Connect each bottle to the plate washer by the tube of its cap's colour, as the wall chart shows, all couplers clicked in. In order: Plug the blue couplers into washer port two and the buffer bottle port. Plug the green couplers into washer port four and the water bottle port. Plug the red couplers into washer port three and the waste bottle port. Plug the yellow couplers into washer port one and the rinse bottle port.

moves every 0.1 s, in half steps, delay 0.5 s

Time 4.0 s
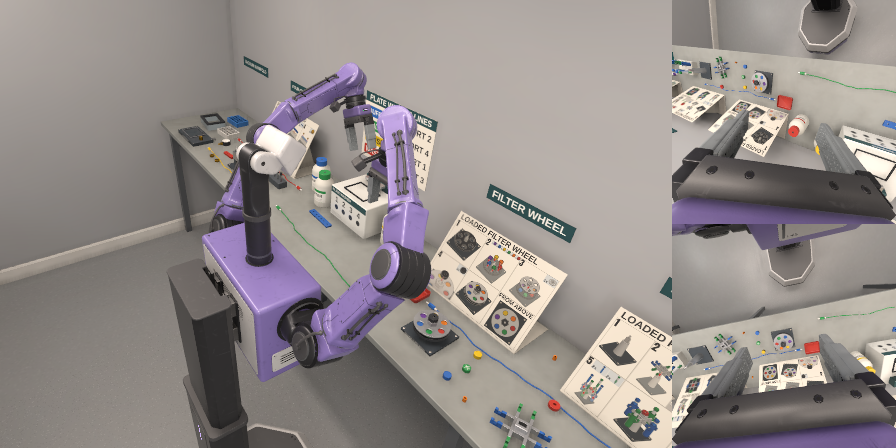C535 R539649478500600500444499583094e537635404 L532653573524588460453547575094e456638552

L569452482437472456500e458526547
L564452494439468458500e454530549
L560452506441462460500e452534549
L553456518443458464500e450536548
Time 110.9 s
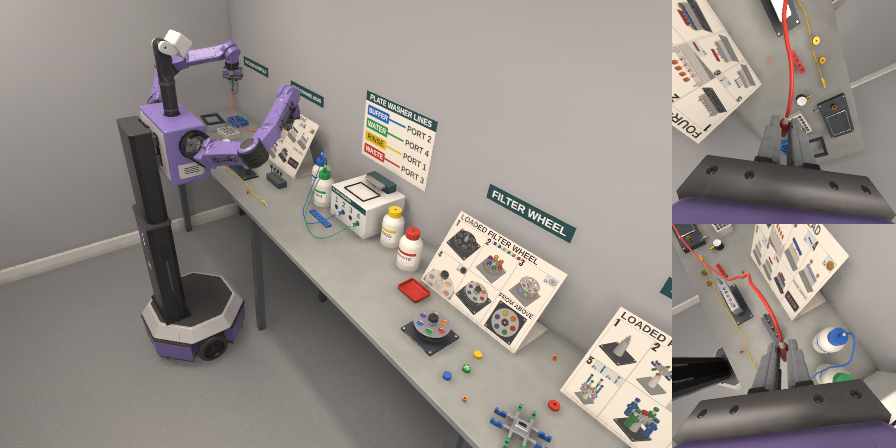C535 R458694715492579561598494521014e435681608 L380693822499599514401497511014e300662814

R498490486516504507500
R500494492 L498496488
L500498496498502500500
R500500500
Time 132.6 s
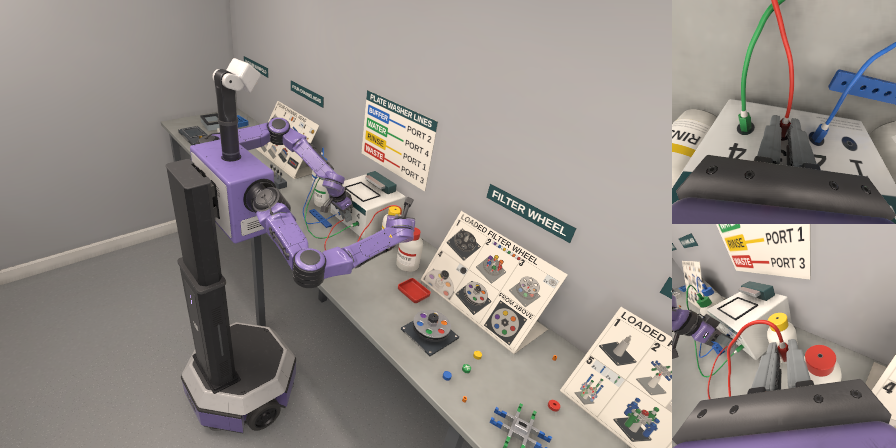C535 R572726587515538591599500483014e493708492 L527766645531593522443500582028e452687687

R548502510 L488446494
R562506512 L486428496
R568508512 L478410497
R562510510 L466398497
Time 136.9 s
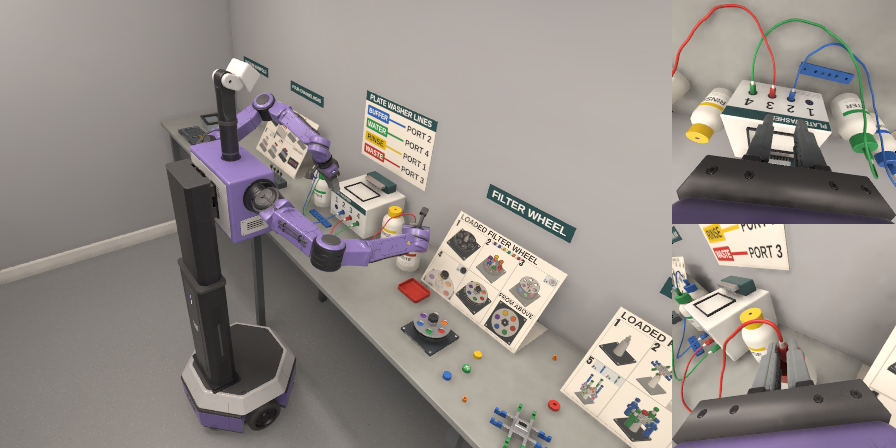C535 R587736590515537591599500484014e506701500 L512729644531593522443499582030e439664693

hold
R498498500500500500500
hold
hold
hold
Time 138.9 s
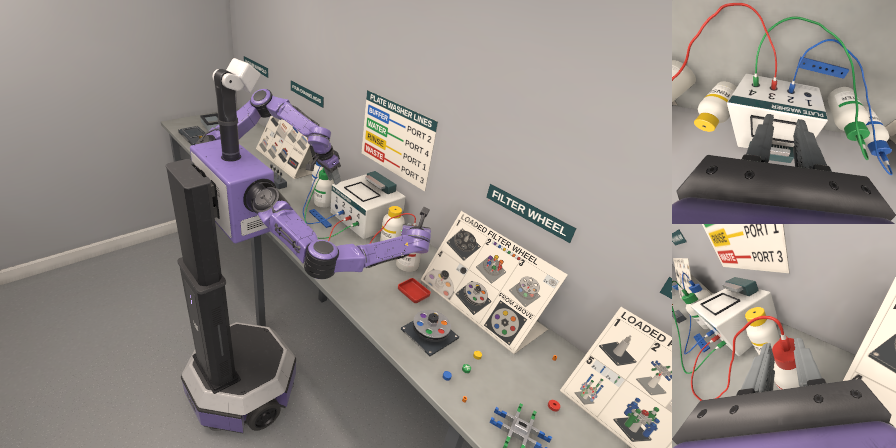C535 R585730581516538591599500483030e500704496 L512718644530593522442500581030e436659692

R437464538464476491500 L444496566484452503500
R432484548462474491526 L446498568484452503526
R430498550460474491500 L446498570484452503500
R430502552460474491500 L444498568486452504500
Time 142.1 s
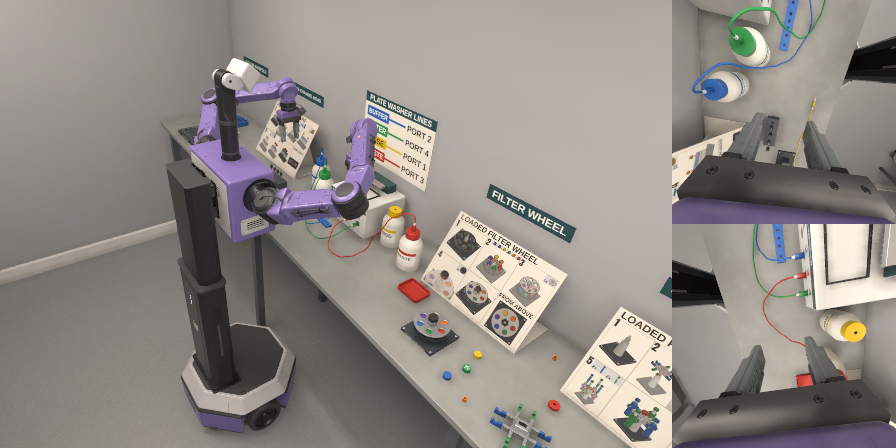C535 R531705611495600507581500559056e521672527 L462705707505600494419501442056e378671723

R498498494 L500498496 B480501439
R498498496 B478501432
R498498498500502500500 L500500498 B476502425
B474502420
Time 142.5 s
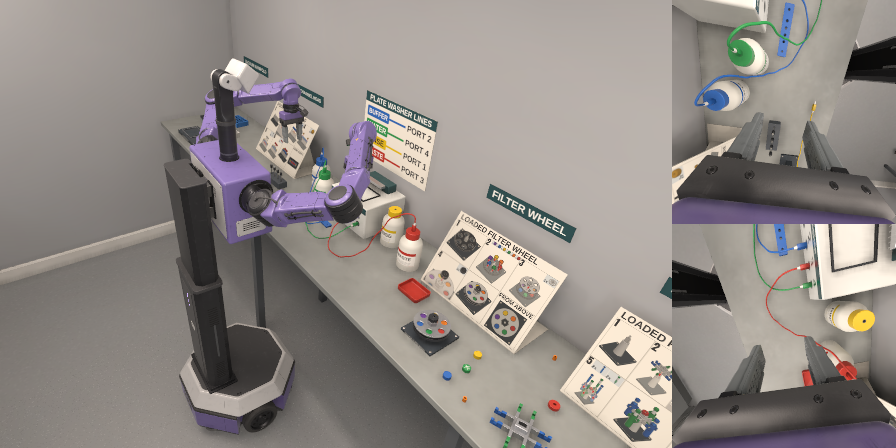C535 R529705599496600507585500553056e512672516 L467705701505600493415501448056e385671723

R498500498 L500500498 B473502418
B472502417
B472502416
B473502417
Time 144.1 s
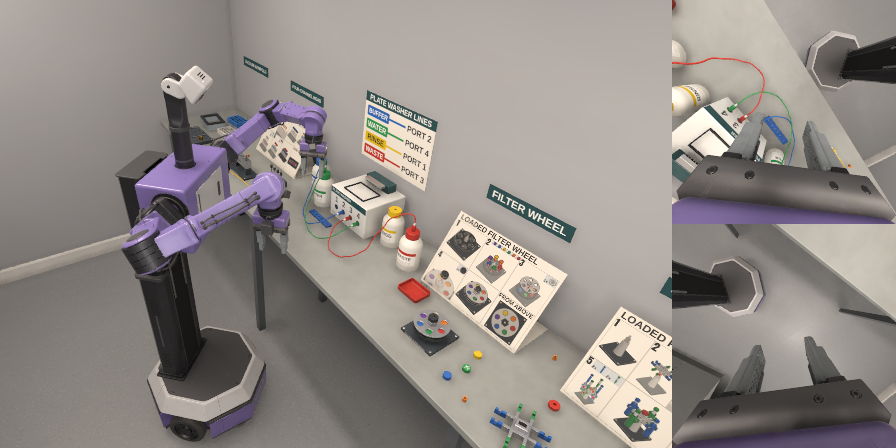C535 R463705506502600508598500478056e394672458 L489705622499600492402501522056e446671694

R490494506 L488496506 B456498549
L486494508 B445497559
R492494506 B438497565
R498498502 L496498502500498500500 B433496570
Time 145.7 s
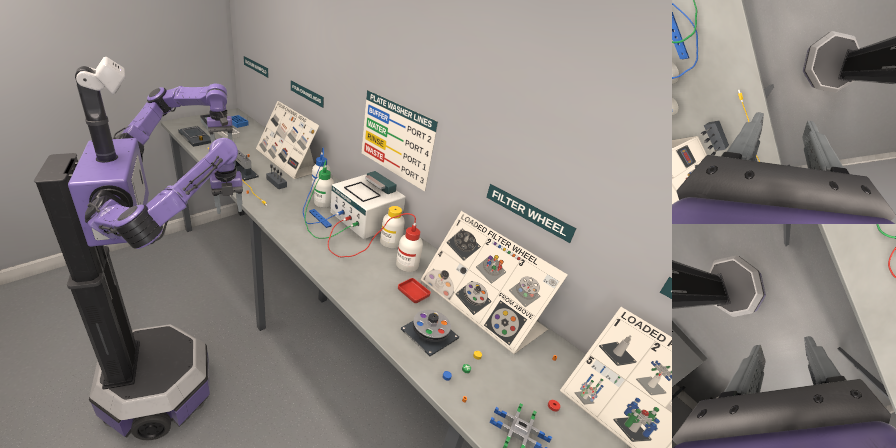C535 R422704558498600508596499526056e384672483 L392704672503600492404501474056e320672717

B551502559
B559503570
L502502506 B565504575
R502500504 B568505580
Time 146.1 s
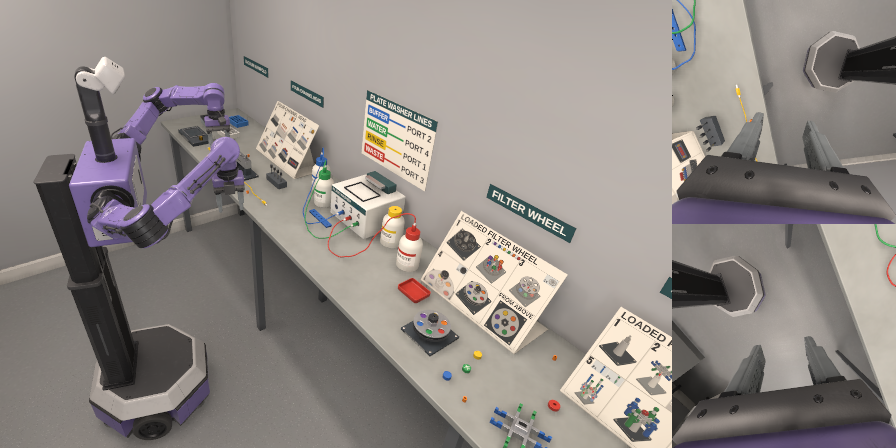C535 R429705563498600509595499531056e393672488 L393704676503600493405501469056e320671718

B569505581
B568505578
B564505572
B557504566
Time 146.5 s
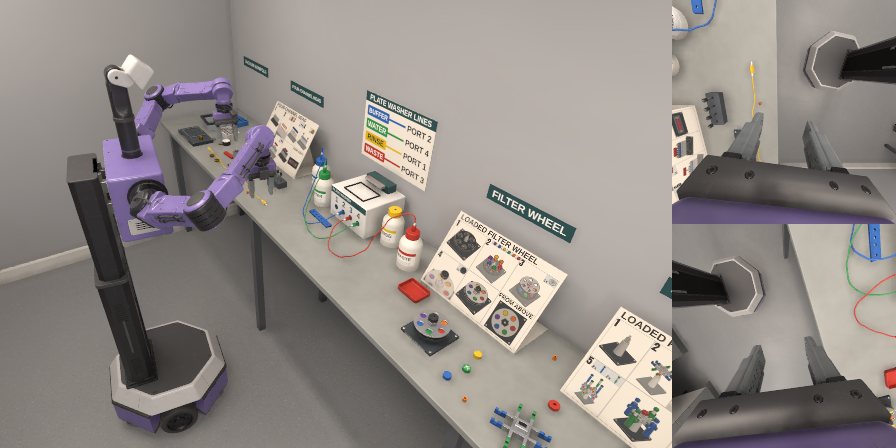C535 R453705595496600508588500547056e431672514 L397705700504600493412500453056e317671727

B548503554
B538502541
R496498492 L496496492 B526502529
B513501515
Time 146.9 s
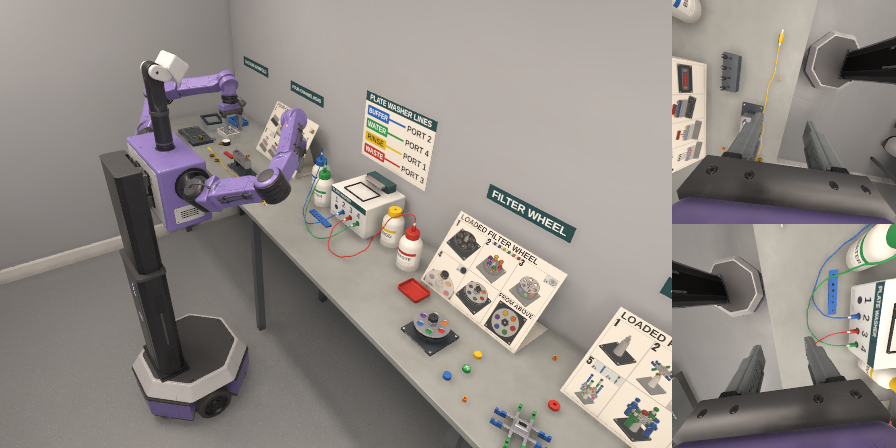C535 R473705638494600507576500566056e470672554 L396705728505600494424500435056e311671737

R496498490 L500496492
L498496492
hold
hold
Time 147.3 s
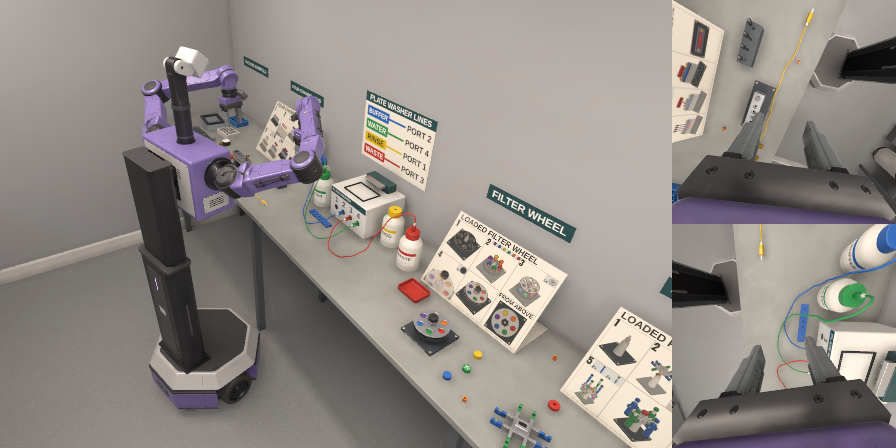C535 R480705664493600506567500574056e486672577 L393705744506600494433500426056e308671741

hold
R502500504
hold
hold
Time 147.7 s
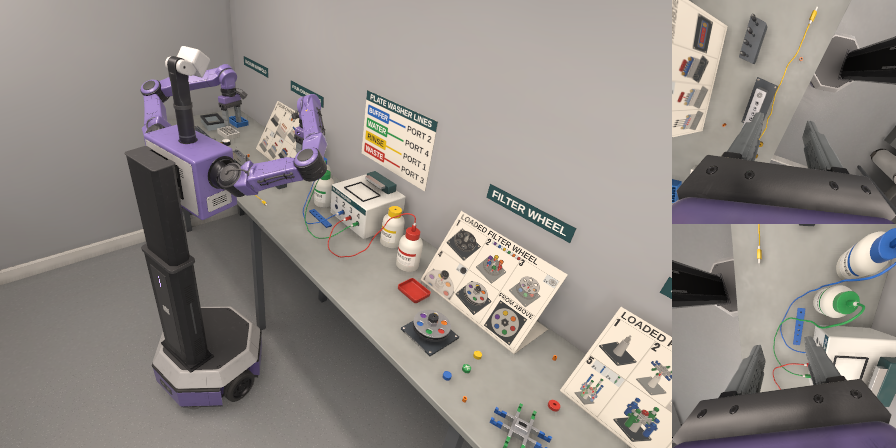C535 R480705665494600506566500575056e489672582 L392704744506600495434501425056e308671742

hold
hold
hold
R486510510498502498500 L487510520502502502500 B500500500
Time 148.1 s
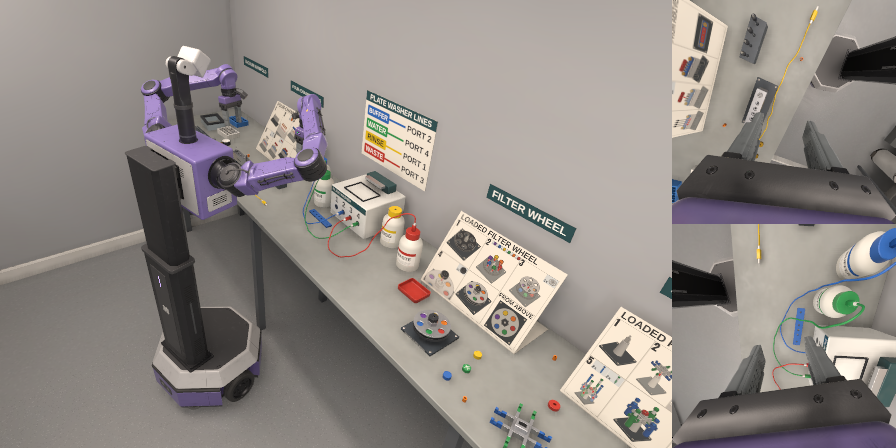C535 R481705666493600506566500575056e489672582 L392705745506600495434500425056e307671742

R471520517494504496500 L473518539506504504500
R451534528490506492500 L454532565508506508500
R437542540488508490500 L441542584510506510500
R426550548486508488500 L431550600512508512500
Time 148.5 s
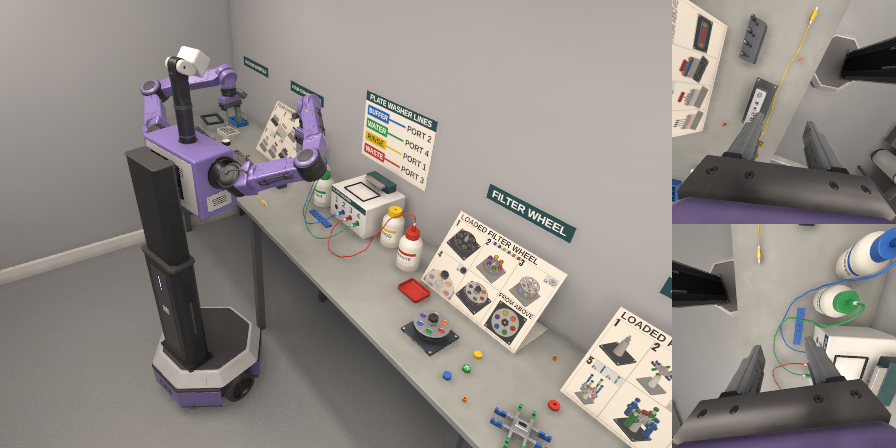C535 R481705666493600506566500575056e489672582 L392705745506600495434500425056e307671742

R420554549486508488500 L427552608514508512500
R418556549486510488500 L424554612516510513500
R416556549486510488500 L422554612516510515500
R416558551486510486500 L422554612516510515500
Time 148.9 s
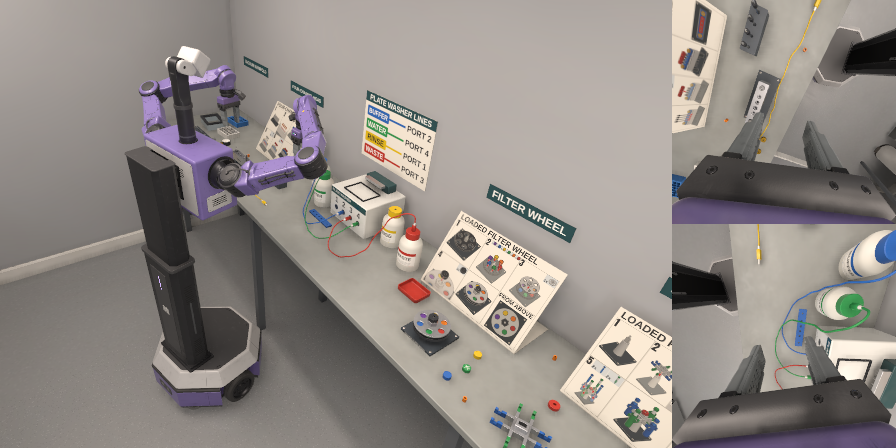C535 R475709669497600502568501573056e489670587 L387709752503600498432501426056e304673742

R416558551486510486500 L422554614516510515500
R416558551486510486500 L422556614516510515500
R414558551486510488500 L420556616516510515500
R414556551486510488500 L422556614516510515500
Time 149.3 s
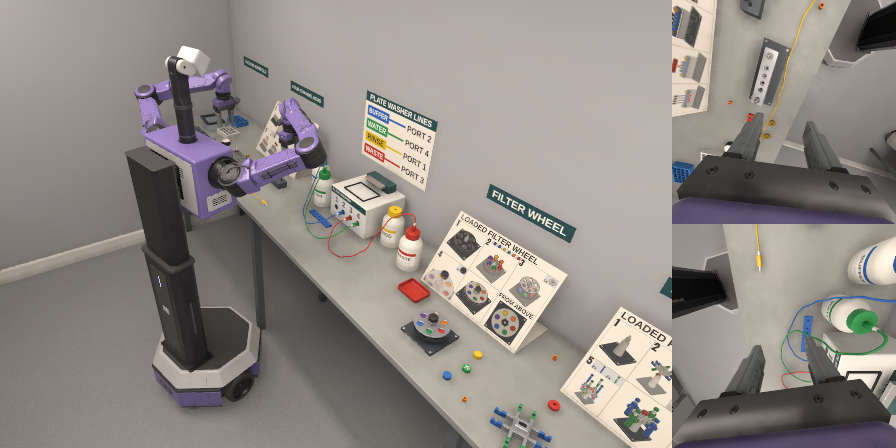C535 R463717677504600494572501570056e489667602 L376717769497600505429501430056e299677740

R416556551486510488500 L422554614516510515500
R416556551486510488500 L422554614516510515500
R416558551486510488500 L422554614516510515500
R420564547486510488500 L422556614518510513500
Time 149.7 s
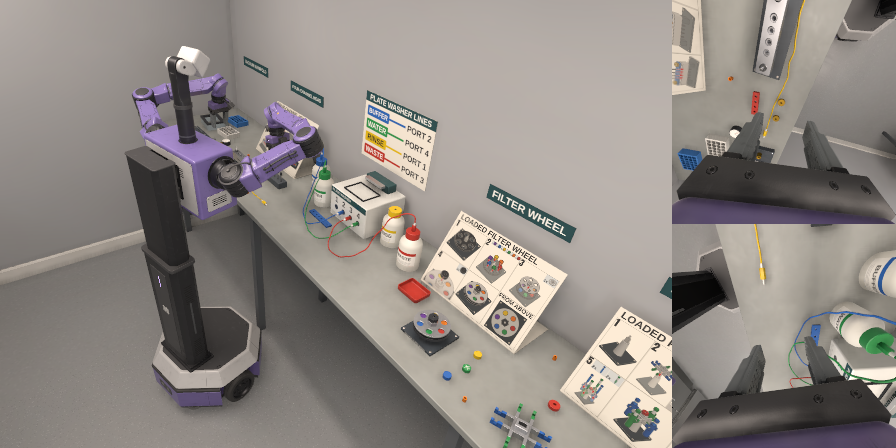C535 R450726685511598485575501566056e484666620 L364725787490599513425501434056e296680740

R427572544486508488500 L426560610516510513500e510522510
R443586534490506490500 L437576596514508510500e512530512
R459596525494504494500e462564559 L450594576512506510500e516530513
R480598513 L468604549
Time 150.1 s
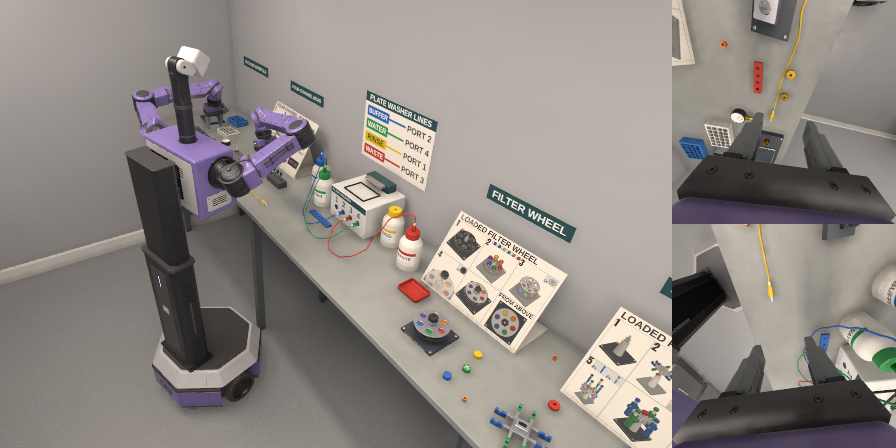C535 R437735693517596477579501561056e475668638 L352734804484596521422500438056e295683740

R492590506 L485602526
R498574500 L498588510504502500500
R500560498 L500570502
R498538498 L500546500
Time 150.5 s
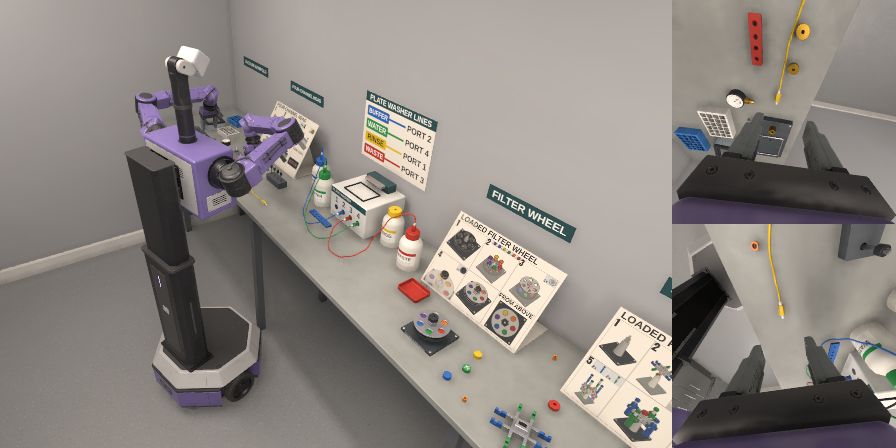C535 R427747700522593470581500558056e465675652 L341745820479594528419500441056e297686742

R498520500500500500500
R500508500
hold
hold
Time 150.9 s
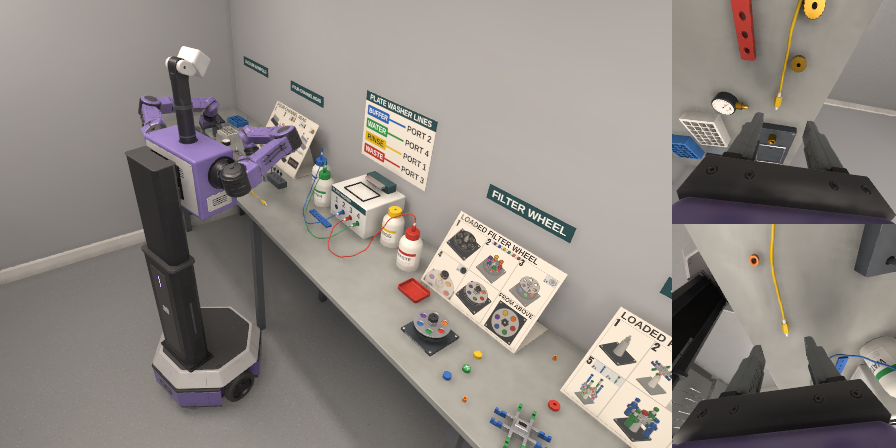C535 R426759700522593469582500558056e464682654 L340758823478593530418499442056e299689743

hold
hold
hold
hold
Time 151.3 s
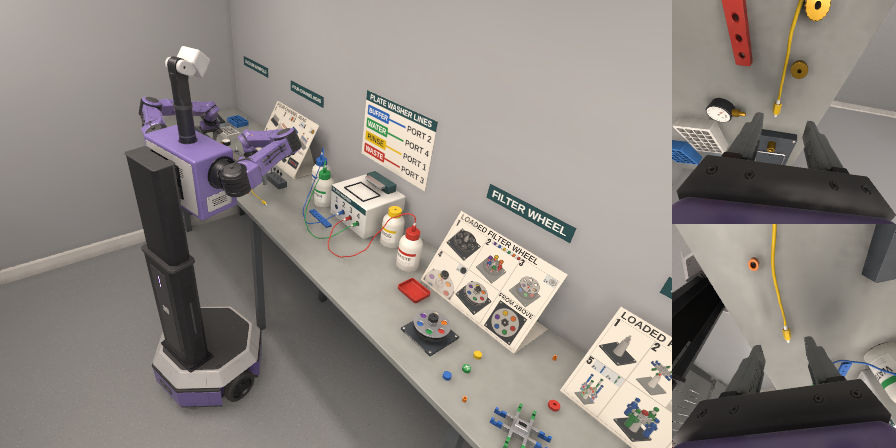C535 R426763700522593469582500558056e464685655 L340763823478593531418500442056e299691744

R506510492500500500478 L498510508500500500478
R513522484500502500500 L495522518
R521540475 L493540530500502500500
R527550471 L493550538
R529556471500502500500 L493556540
R525556475500502500500 L493556534500502500500
R517550481 L493552524
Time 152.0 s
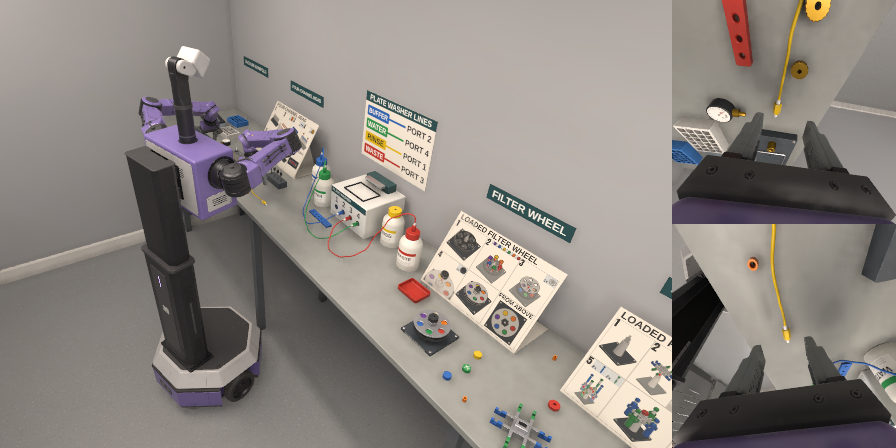C535 R426763700522593469582500558036e465685655 L339763824478593531418500442036e300691744

R508544488 L496544514
R504536494 L498536506
R502530498 L498528502
R500522500 L500522500
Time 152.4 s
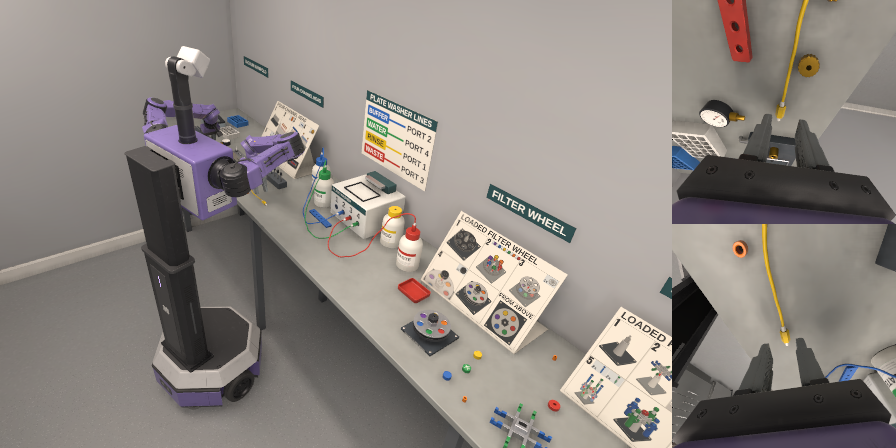C535 R430771696521593469582500557034e469689652 L338771829479593531418500443034e306693747

R500516500 L500516500
hold
hold
R500502500
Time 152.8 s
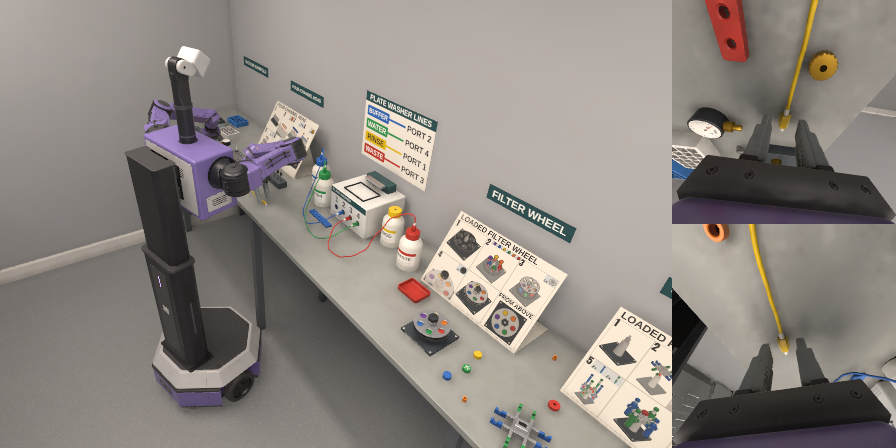C535 R432777694521593469583500556034e470693652 L338778832479593530418500443034e309696748

hold
hold
hold
hold
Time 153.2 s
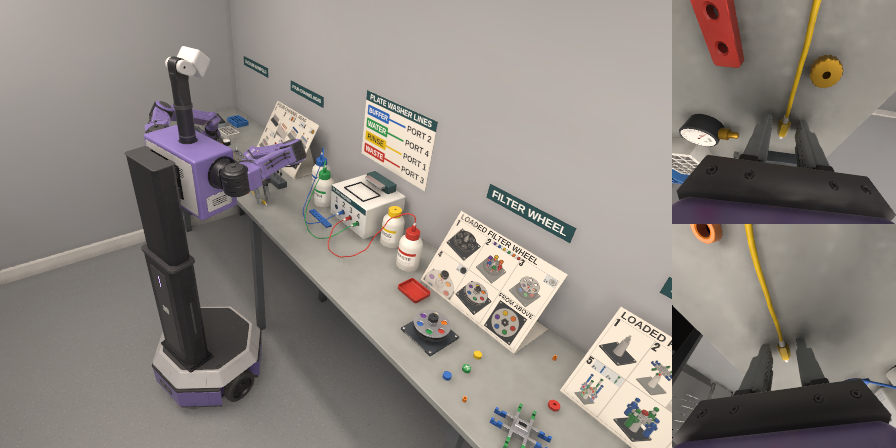C535 R432780694521593469583500556034e469694653 L338780832479593531417500444034e310697748

hold
hold
R500500500500500500466 L500502500500500500466
hold
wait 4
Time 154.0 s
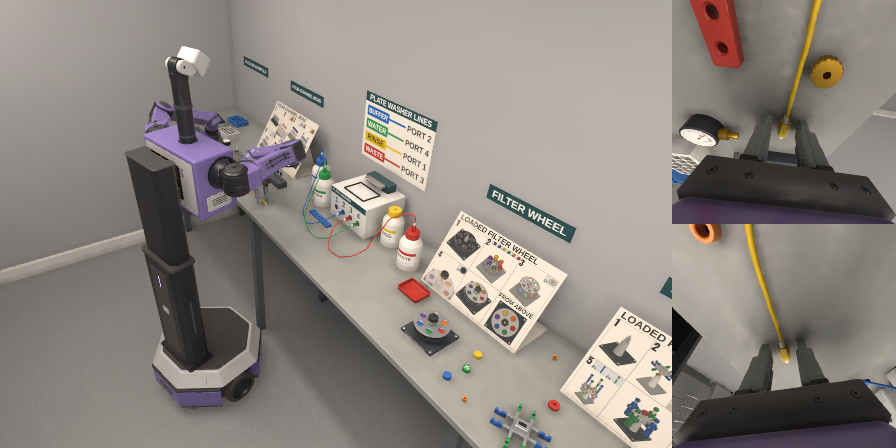C535 R432780694521593469583500556020e469694653 L338780832479593531417500444016e310697748

R500482500 L502484498
R500462502 L502464498
R498434502 L502432496
R496412504502500500500 L504408494
R494390506504502502500 L506384490500502500500
R492374512510502504500 L510370486498506500500
R487364520514504508500 L513360482496510500500
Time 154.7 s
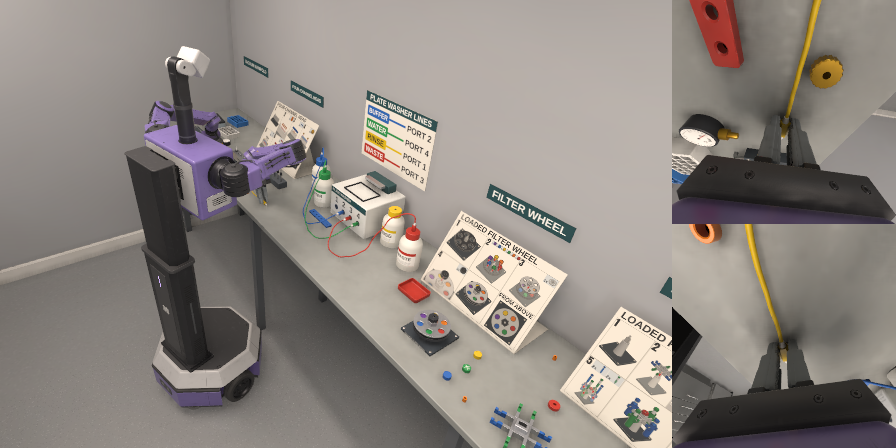C535 R432780694521593469583500556014e469694653 L338780832479593531417500444014e310697748

R483360523520504511500 L515356476494512500500
R481358527522504513500 L517354475492514500500
R481358527524504513500 L519354473492516500500e488462488
R483358527526506513500 L521356471492516500500
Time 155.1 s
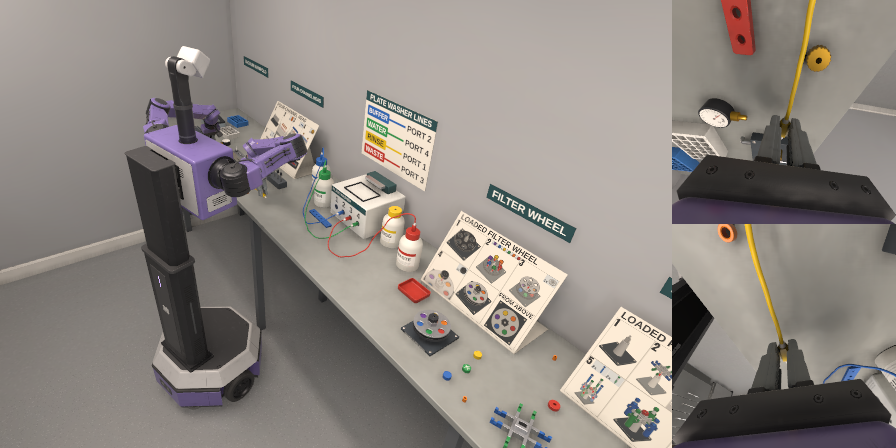C535 R431766695521593470583499556014e470684650 L338766831479593531417500444014e305690746

R487358526528506515500 L525358465492518500500
R499360518531506517500 L531362457490518498500
R514362508537506517500 L538368443490520498500
R534376493541508519500 L546378429488522498500
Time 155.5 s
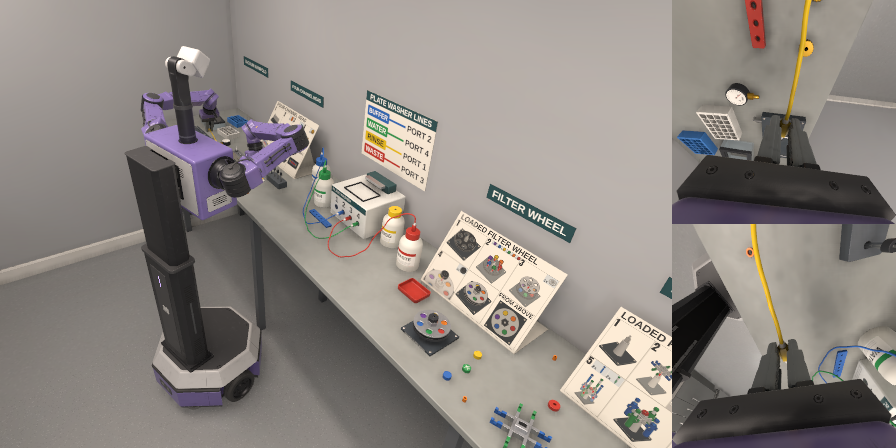C535 R429747698516596478584499554014e472677646 L340747828481594530414499449014e302685744

R553390480543508521500 L557390414488526498500
R571412466543508521500 L563408402488526498500
R583428457543508523500e574544368 L572424390486528498500
R596446447543508521500 L576442382486528498500
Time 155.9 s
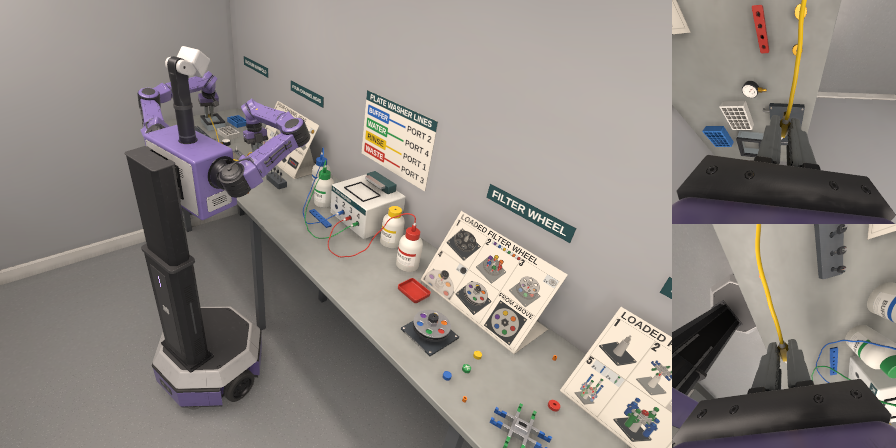C535 R427725702508599492586497552014e473668640 L344725823485595528410498457014e300679742

R604458439543510521500 L578454376486528498500
R612466434543510521500 L578464374486528498500
R614470430543508521500 L578468372486528498500e508482496
R616470428543508521500 L580470372486528498500
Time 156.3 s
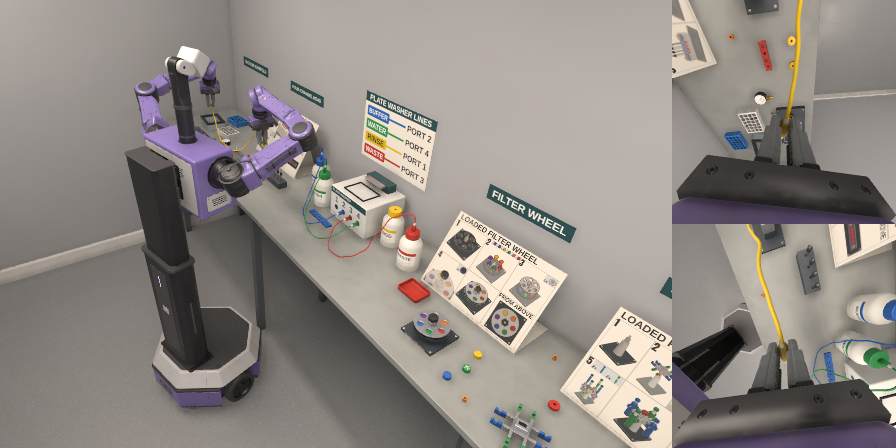C535 R435706700496598517588495547014e485668620 L353706809490597524404497470014e300671739

R616470430543508521500 L580470372486528498500
R616470430543510521500 L580472372486528498500
R614470430541510521500 L578472372486528498500
R606470433539508519500 L572474382486524498500
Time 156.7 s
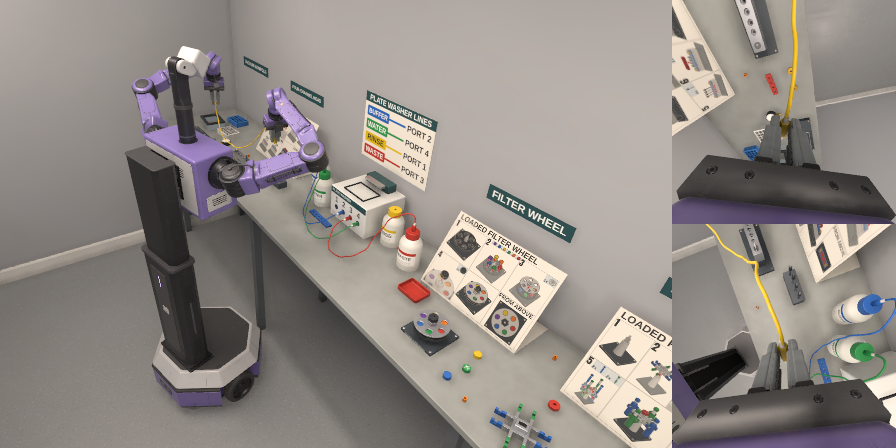C535 R451699691486590540591495541014e493680594 L364698791494598518401497485014e300667737

R594472441535506517500 L563478396488522498500
R578478452528506515500 L553482416490518498500
R561482466522506513500 L542488435492514498500
R539490479514504508500 L527492459494510498500
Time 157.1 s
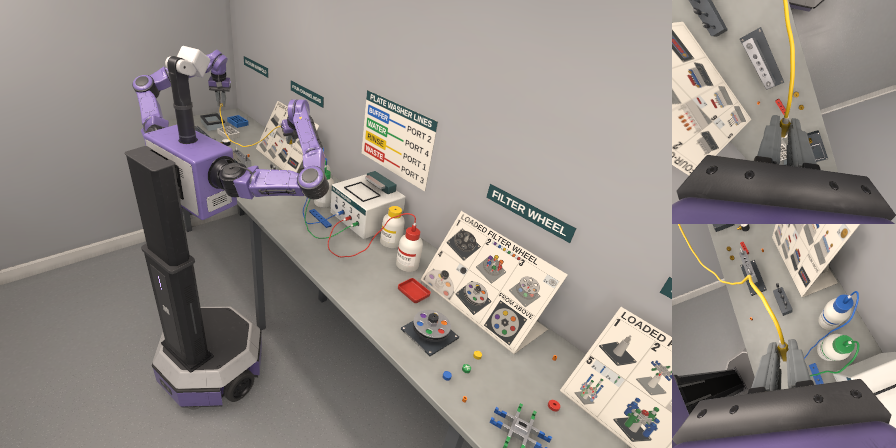C535 R468694680479576561593497537014e489690569 L376693772498599512400497500014e303664737

hold
hold
hold
hold
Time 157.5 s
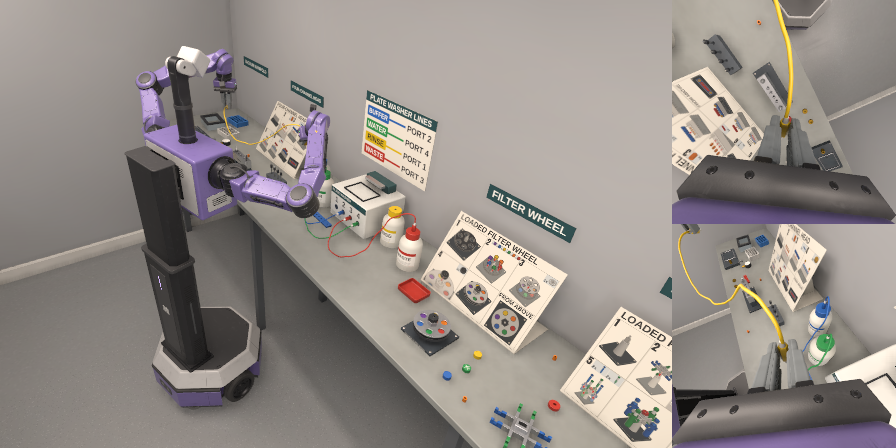C535 R483690670475562575594499533014e482694555 L386690756499600507401499512014e308660736

hold
hold
B499500501
B494500509
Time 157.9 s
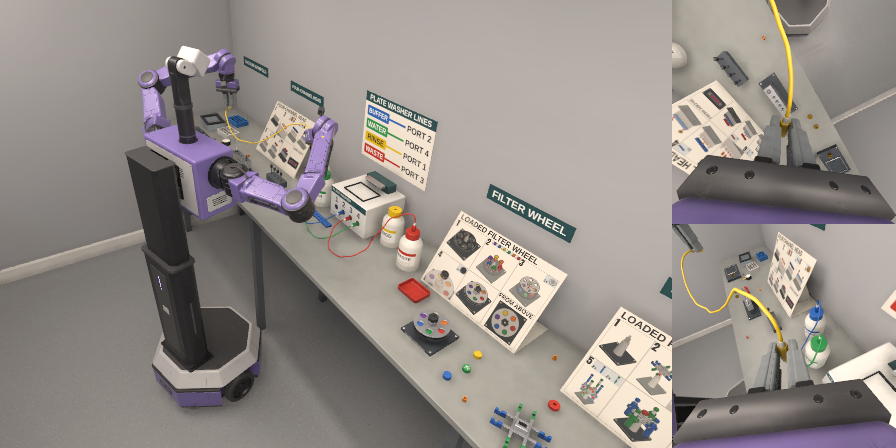C535 R487689669474557578595500531014e481694553 L388689752500600505401500515014e309659736

B485500524
B475499542
L490496496 B466498557
R488494498 L488496496 B460497567
L490498496 B455497572
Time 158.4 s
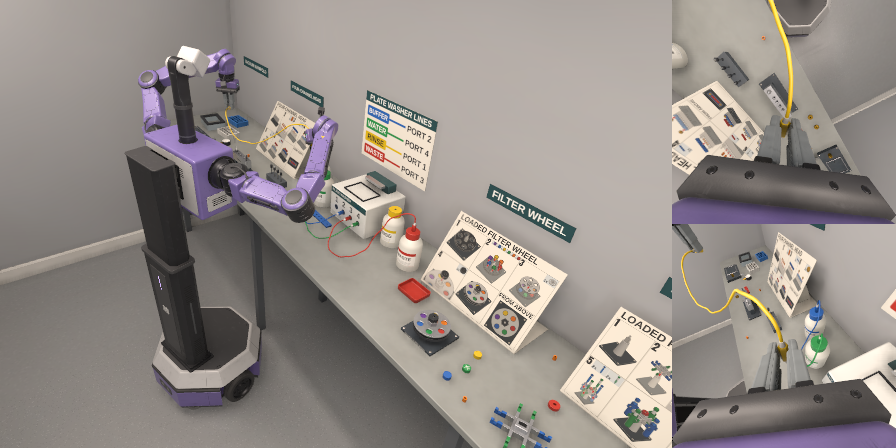C535 R487689669474557578595500531014e481694553 L388689752500600505401500515014e309659736

B454497573
B454497572
B458497567
B464498558
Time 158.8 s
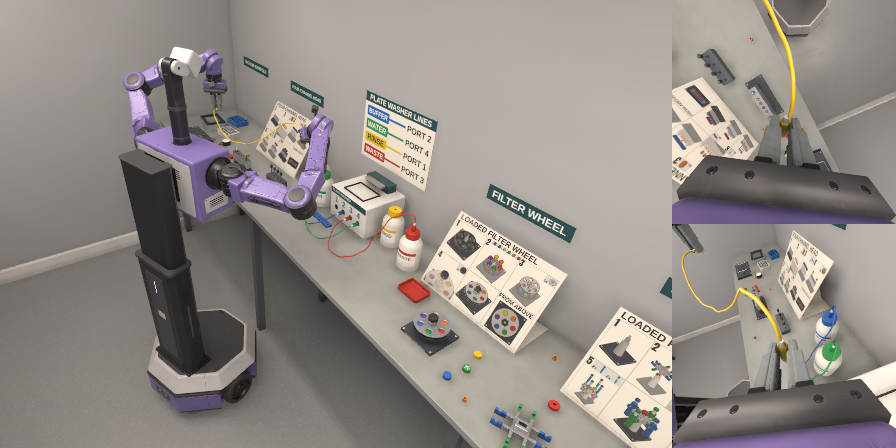C535 R476690674466557574591501541014e482694558 L370689747499600505400499505014e292659723

L502500502 B473499544
R506502504 B482499528
R508504504 L508502506 B491499512
R510504502 L510502506 B494500494
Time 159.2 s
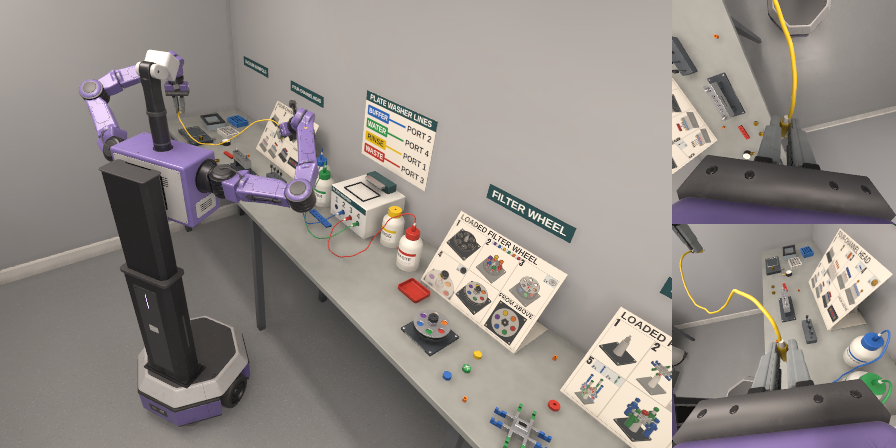C535 R452689681452558566581500559014e482694569 L333689730499600505401500484014e262660691

B489500477
B480500461
R500496488502500500500 B471501448
L500494488 B465502435
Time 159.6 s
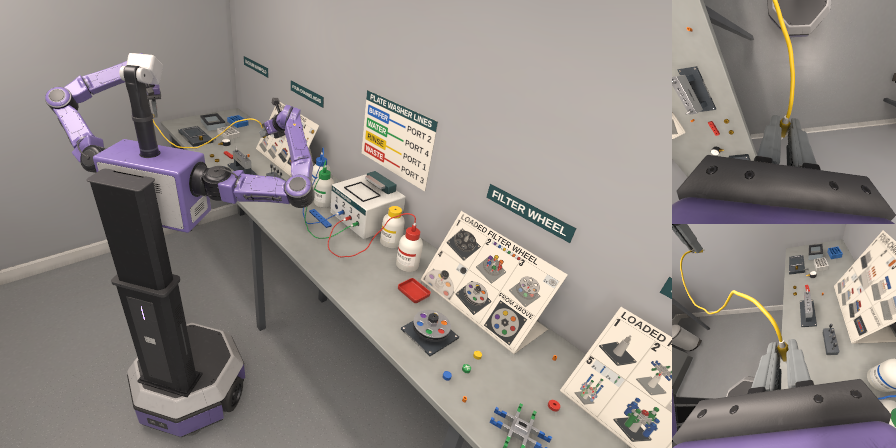C535 R435689682443558559572500570014e481694576 L311689714499600505404500471014e246660666

R500496490 B460502426
B457503423
B457503422
B459503425
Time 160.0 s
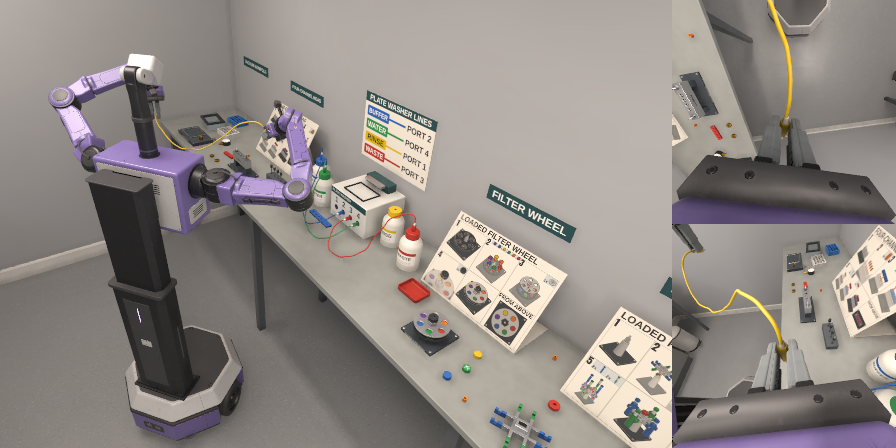C535 R440690675446558561575501566014e479694565 L317690714498600504403499475014e250659667

B463502433
B468502442
B475501454
L500502506 B483501470
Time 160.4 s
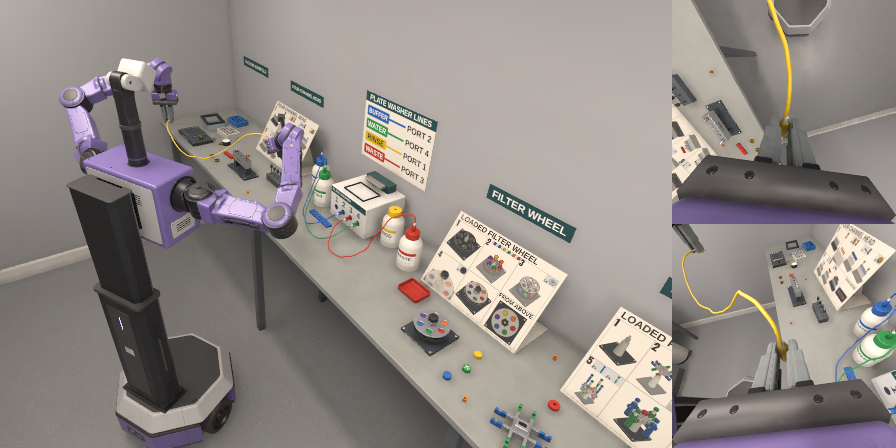C535 R449689639459557571587500550014e466694525 L336689701499600505400500495014e261659670

B492500487
R500502510 L498502506 B504500495
B517500495
B531500490
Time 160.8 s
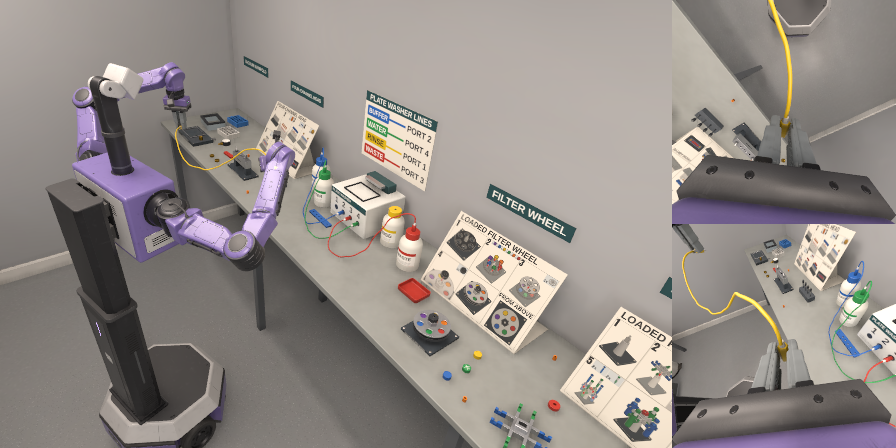C535 R451689603473557578595500532014e446694488 L352689686500600505401500514014e273659670

B543500484
B553499480
R508502502 L508502504 B560499476
B566499474
